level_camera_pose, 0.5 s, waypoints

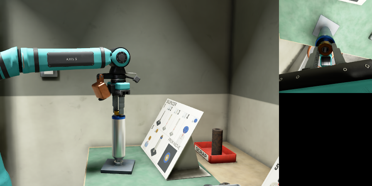R -88 196 1093, 0 100 0, 59 0 -81, 35. Camera 1268, 0 11 99, 100 -1 0
R478549523500600500559500419035

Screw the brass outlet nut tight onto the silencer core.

R478550523500600500561500421050
